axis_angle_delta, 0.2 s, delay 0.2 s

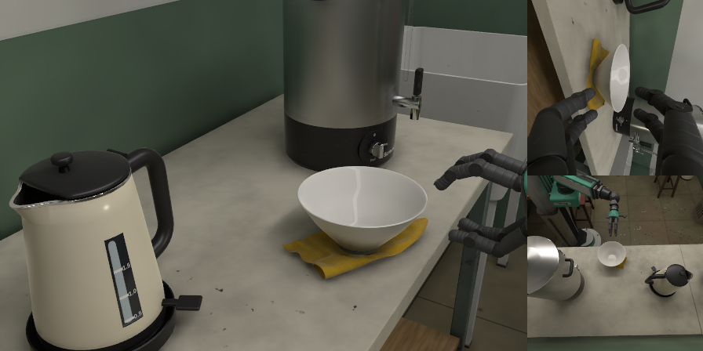R 443 -495 114, -8 -93 -35, -3 -35 94, 56, tips 18 -36 146, 18 36 147, -18 36 147, -18 -36 147. Camera 1111 -345 479, -74 -51 -44, -55 83 -3

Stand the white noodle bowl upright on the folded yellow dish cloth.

position: 0.0 0.0 4.1; gripper: 5.7; thumb: 0.0 0.0 0.0; index: 0.0 0.0 0.0; middle: 0.0 0.0 -0.1; ring: 0.0 0.0 0.0
